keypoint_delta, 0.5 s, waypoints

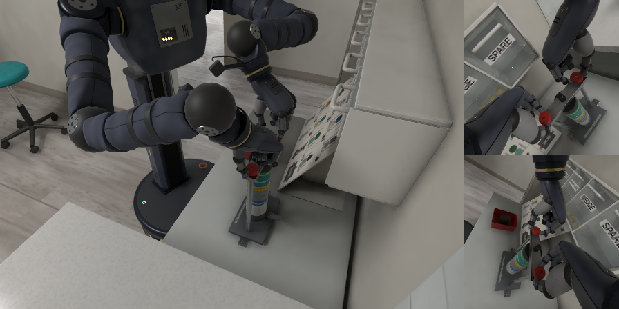R 41 411 406, 0 100 0, 78 0 63, 10, tips 14 29 124, 15 65 125, 6 43 68, -10 40 60, -21 40 54. L 90 410 516, 0 100 0, -74 0 68, 11, tips 16 -28 124, 15 -64 125, 6 -44 69, -9 -40 61, -21 -40 56. Camera 661, 0 68 74, 100 0 0

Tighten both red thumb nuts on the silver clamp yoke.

R499500499506500526496500475t503518495i503480493m500500496r500501496l500500498 L500500501526500497473500500t499485496i503517495m500500494r499499495l500499496
